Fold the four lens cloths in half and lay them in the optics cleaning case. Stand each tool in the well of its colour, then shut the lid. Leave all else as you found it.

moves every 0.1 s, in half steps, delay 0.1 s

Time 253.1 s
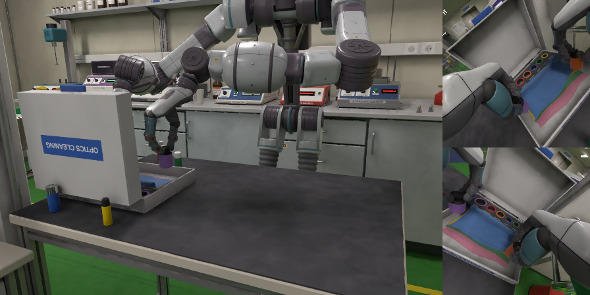C515 R414572526500600500457500410022t521536653i530579655m506577654e423530666 L456568493499600499571501570020t521465653i530425654m505423654e592516502

R480500463498500501500 L462500425e468484500
R484502470 L468502431e469486502
R490496478 L469504435e470488504
R495498487 L472510440e469490507
R497502495 L476516451e472496507
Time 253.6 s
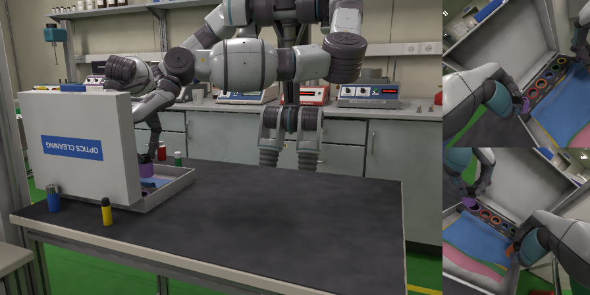C515 R410571518500600499457499410022t521536653i530579655m506577654e424532656 L447569474499600499571502570020t521465653i530425654m505423654e583510502

R497498499498500501500 L482516462e479498508
L490522478
R501500502 L497524490
L500522496
L499520498
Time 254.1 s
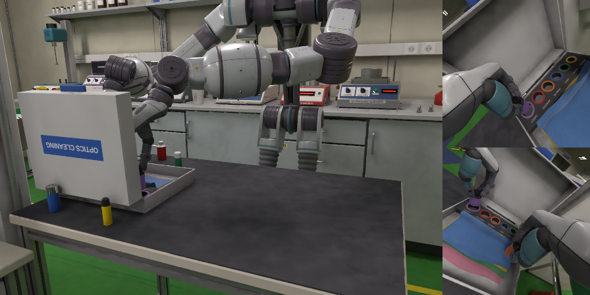C515 R410571517500600498457498410022t521536653i530579655m506577654e424533656 L444574466499600498571502570020t521465653i530425654m505423654e577510504

L499518498
L498514501
Ri499491497 L500506500
R500500500
hold
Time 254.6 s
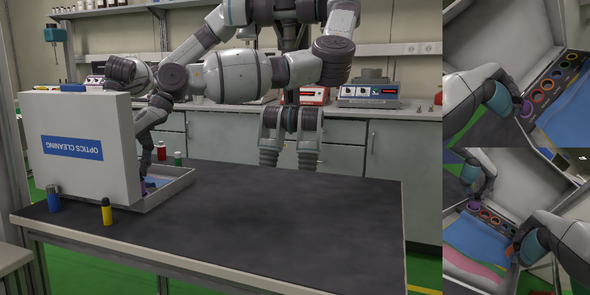C515 R410572517500600498457498410022t521536653i530579655m506577654e424533656 L443578466498600498571503570020t521465653i530425654m505423654e576512506

hold
L501502502
L501502506
L501502506
L503502505
L502504503
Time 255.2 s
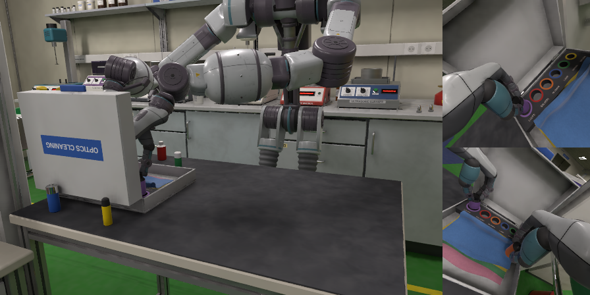C515 R410572517500600498457498410022t521535653i530579654m506577654e424533656 L444578467498600498571503570020t521465653i530425654m505423654e577513506

L501506502
L500508500
L500510500
L500510500
L500510500
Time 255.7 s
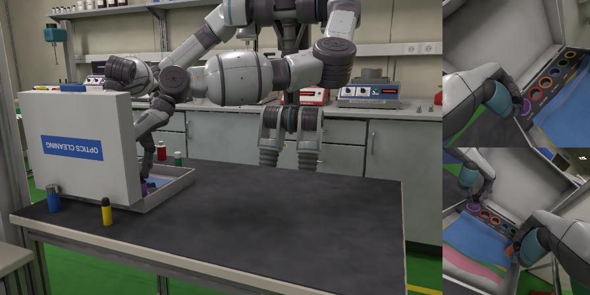C515 R410572517500600498457498410022t521535653i530579654m506577654e424533656 L444580467498600498571503570020t521465653i530425654m505423654e577514506

L500512500
L500516500
L500514500
L500512500i499506498m501505498
L500510500
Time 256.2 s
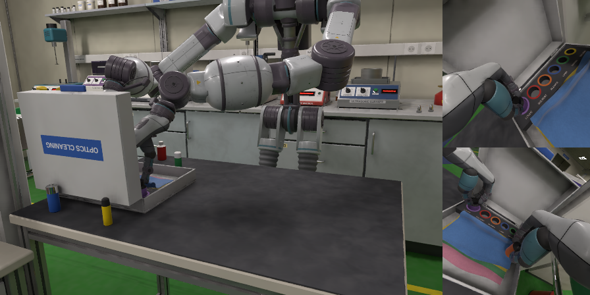C515 R410572517500600498457498410022t521535653i530579654m506577654e424533656 L444583467498600498571503570020t521465653i530425654m505423654e576515507

L500508500
hold
hold
hold
L500506500e501496497
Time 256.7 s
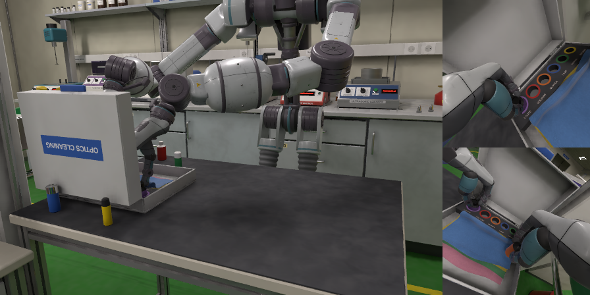C515 R410571517500600498457498410022t521535653i530579654m506577654e424533656 L444585467498600498571503570020t521465653i530425654m506423654e576516508

L500508500
L502508499
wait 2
Lt500495499i500503499m500502499
L502508499t500499500i500500501m500500501
Lt500501500i500499500m500499500
L502508499
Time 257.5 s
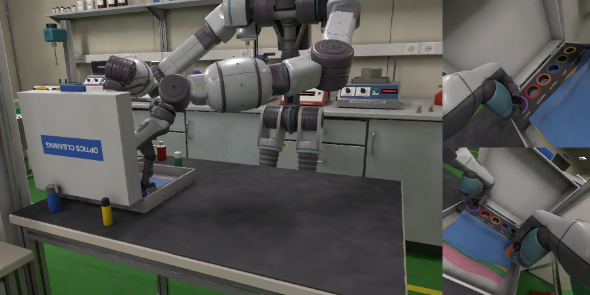C515 R410572518500600498457498410022t521535653i530579654m506577654e424533656 L444585467498600498571503570021t521465653i530425654m506423654e576515507

Lt500501500i500499500m500499500
Lt500501500i500498500m500499500
Rt500511497 Lt500505500i500494500m500495500
Lt500509500i500488500m500490500
Lt500509500
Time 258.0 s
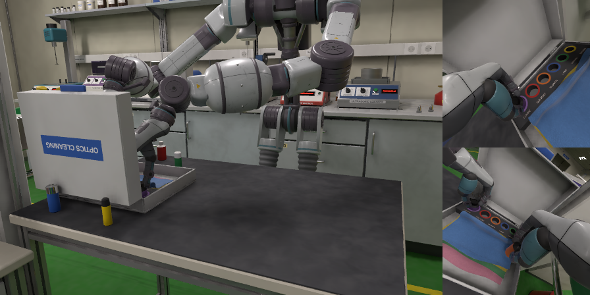C515 R410571517500600498457498410022t521535653i530579654m506577654e424533656 L444586467498600498571503570025t521468653i530423654m506421654e576516507

Lt500503500
Lt500499500
Li500499500
L500496500t500498500
L500488500
L500478500
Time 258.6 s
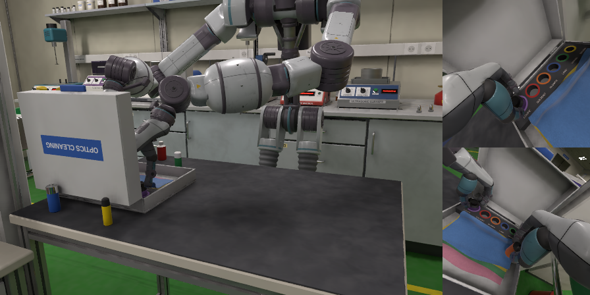C515 R410571517500600498457498410022t520535653i530579654m506577654e424533656 L444586467498600498571503570042t522474653i530411654m506411654e576516507

L500470500
L501464506
L507462517
L513464525
L514470527
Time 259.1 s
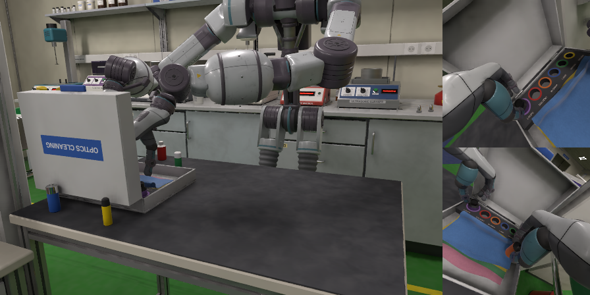C515 R410571517500600498457498410022t520535653i530579654m506577654e424533656 L444578468498600498571503570042t522473653i530411654m506411654e578513505

L509480520e514492492
L503492510
hold
hold
hold
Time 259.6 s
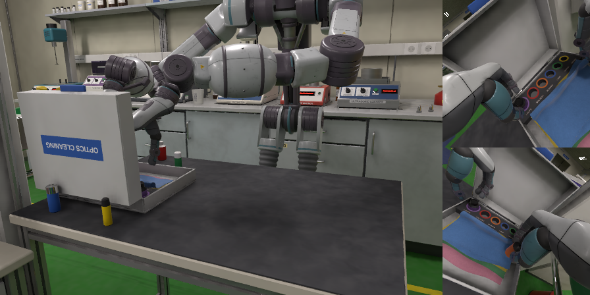C515 R410571517500600498457498410022t520535653i530579654m506577654e424533656 L447573473498600498571503570042t522473653i530411654m506411654e581512504

L506498515t500501500i500499500m500499500
L514494531t500502500i500498500m500498500
L524492556
L531490572e535512496
L536490588m500499500e536512497
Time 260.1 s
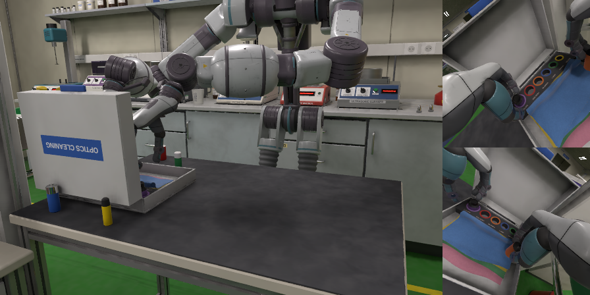C515 R410572517500600498457498410022t520535653i530579654m506577654e424533656 L449572479498600498571503570045t521475653i530409654m506409654e585514503

L539488593t500501500i500499500m500499500e534514498
R502500492t502511498 L534492594m500499500e527516503
R506502483 L530496587502500499500t500501500e519518505
R510500466 L523498577e509516507
R516500453 L516506574502498499500t500501500i500499500m500499500e499518510
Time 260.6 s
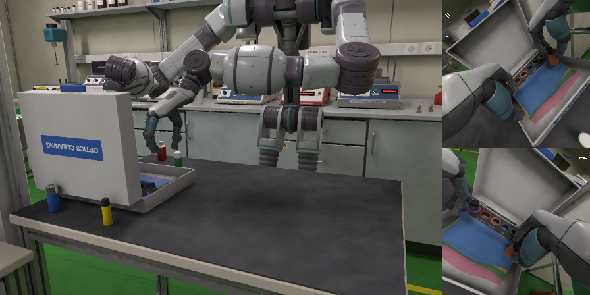C515 R410572516500600498457498410022t521535653i530579654m506577654e424533654 L458569503497600497571504570047t521476653i530408654m506408654e593518504

R519500442 L510514576502496496500e489522516
R520498435 L505514579502494496500e480524521
R521500434 L502516578503494498500e477526523
R521502434 L501518576503494498500t500501500e474526522
R519502438 L498518567501494497500
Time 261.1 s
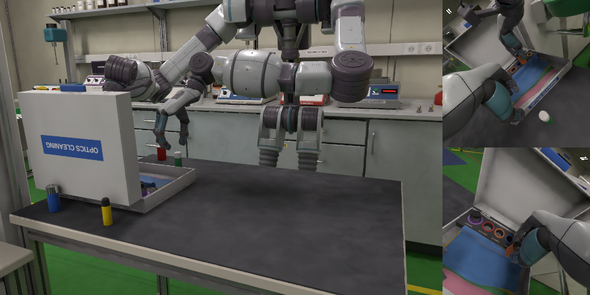C515 R415572500500600499457499410022t521535653i530579654m506577654e428537638 L461572524498600499568502573048t521476653i530407654m506407654e590524508

R515498440 L495514559501494497500
R511504445 L497512541
R508508447 L497508527502498499500
R506514455 L500504512
R505516465
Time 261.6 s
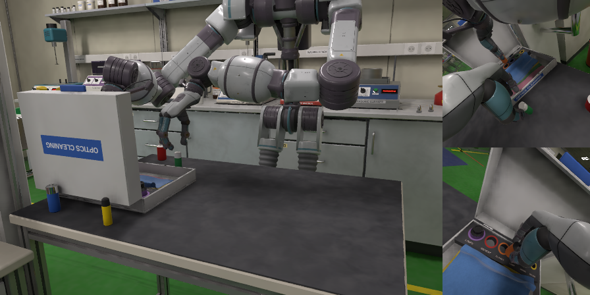C515 R419573485500600499457499410022t521535653i530579654m506577654e433539622 L461576537500600500565500576049t521477653i530407654m506407654e585530513

R502518480
R501516490
R501518497
R499518498
R499516498
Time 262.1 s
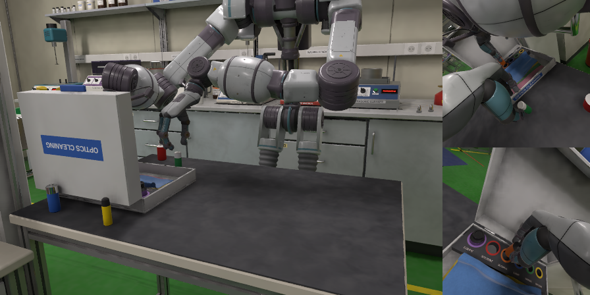C515 R419577479500600499457499410022t521535653i530579654m506577654e436540617 L461576538500600500565500576049t521477653i530407654m506407654e584530513

R499510498
hold
hold
hold
R501502502 L501506502
R501504502502500499500 L501512502t500499500
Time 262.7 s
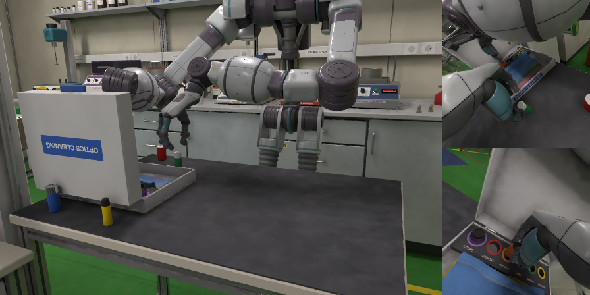C515 R419580479500600498457498410022t521535653i530579654m506577654e437540617 L461576538500600500565500576049t521477653i530407654m506407654e584530513

R499506503504500500500 L501516502
R499506503 L503518501t500500501
R499506503 L503522501m500501500e504502502
R501508502 L501522502t500499500i500501500m500502500
R500508500 L500516500t500496499i500502500m500501500
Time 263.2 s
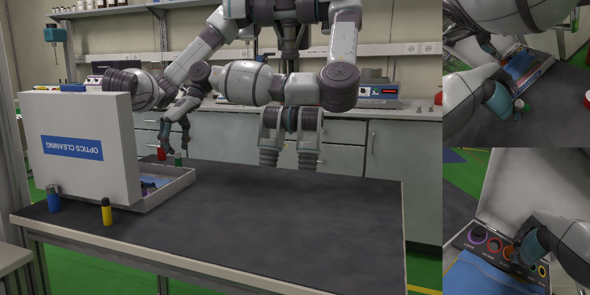C515 R419582480500600500457500410022t521535653i530579654m506577654e437540617 L461580538500600500565500576049t521477654i530407654m506407654e585532514

R500512500 L501518502t501492499i500504500m500502500
R499512498 L500518500t500499500i500502500
R499512498 L500518500t500498500i500501500
R500516500 L500516500t500501500i500501500m500501500
R501516502 L500514500t500499500
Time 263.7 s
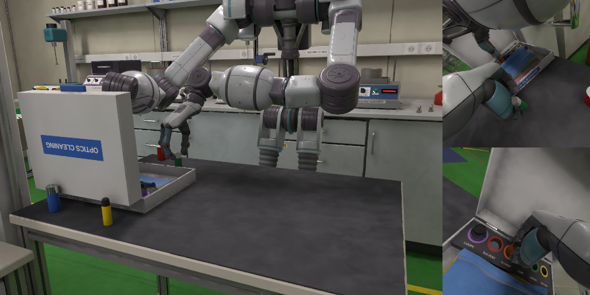C515 R419584479500600500457500410022t521535653i530579654m506577654e438541617 L461585538500600500565500576041t522472653i530410654m506410654e586533516

R501514502 L500512500t500495499i500504499m500502499
R500512500 L500512500t500498500i500502500m500503500
R500510500 L500508500m500501500
R502506499 L500506500t500497500i500502500m500501500
R500506500 Lt500501500i500501500m500501500
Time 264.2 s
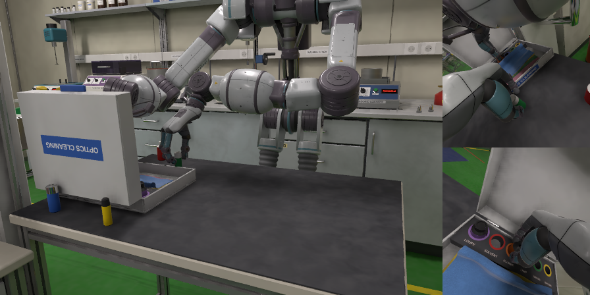C515 R419588480500600500457500410022t521535653i530579654m506577654e438542617 L461588538500600500565500576036t522470653i530413654m506412654e587535517

Lt500498500i500501500
Lt499502500i500499500
Lt499500500i500500501
Rt502512497m500498500 Lt500497500i500504500m500504500
hold
Li500506500m500504501
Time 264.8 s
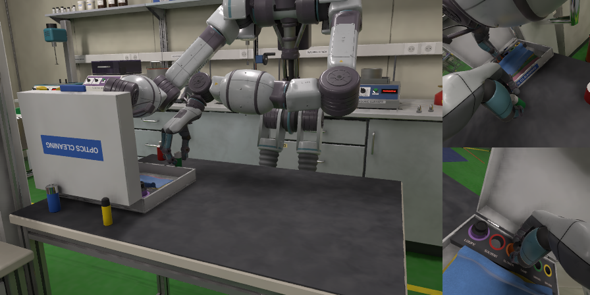C515 R419588480500600500457500410022t521535653i530579654m505577654e439542617 L461589538500600500565500576031t521467653i530416655m506415654e587535517

Lt500497500i500504500m500504500
Li500504500m500505500
Lt500497501i500505500m500505500
Lt500497500i500505500m500505500
Lt500496500i500505500m500505500
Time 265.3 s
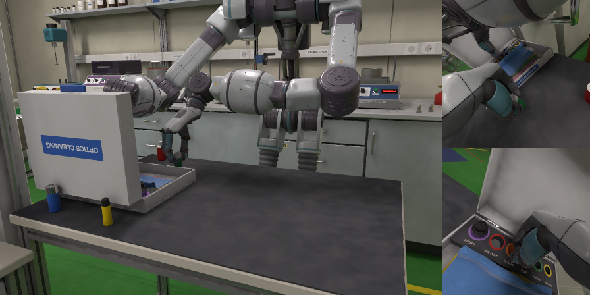C515 R419588480500600500457500410022t521536653i530579654m505577655e439542617 L461589538500600500565500576020t522463653i530424655m506422655e587535517

Lt500498500i500505500m500505500
Li500501500m500501500
Lt500493498i500503499m500501499
Lt501488496i500505497m500502498
Lt501487496i499507497m500503498
